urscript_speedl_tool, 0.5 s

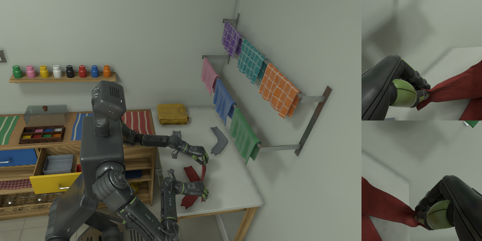R 228 1128 863, 56 82 7, 82 -57 10, 0, tips 12 38 125, 17 51 125, 4 50 127, -12 47 122, -28 49 109. L 246 1128 1081, 54 83 -12, -81 55 18, 0, tips 14 -41 125, 22 -51 126, 3 -51 126, -13 -47 122, -27 -49 109. Base. Camera 1383, 6 60 79, 100 -10 0

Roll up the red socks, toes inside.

speedl(in_tool([0.015, -0.071, -0.017, -0.03, 0.01, 0.00]), a=5) # right
rq_move(255) # right
set_thumb([0.000, 0.000, 0.000]) # right
set_index([0.000, 0.000, 0.000]) # right
set_middle([0.000, 0.000, 0.000]) # right
set_ring([0.000, 0.000, 0.000]) # right
set_little([0.000, 0.000, 0.000]) # right
speedl(in_tool([0.011, 0.072, -0.018, 0.03, 0.00, 0.00]), a=5) # left
rq_move(255) # left
set_thumb([0.000, 0.000, 0.000]) # left
set_index([0.000, 0.000, 0.000]) # left
set_middle([0.000, 0.000, 0.000]) # left
set_ring([0.000, 0.000, 0.000]) # left
set_little([0.000, 0.000, 0.000]) # left
set_base([0.000, 0.000, 0.000])
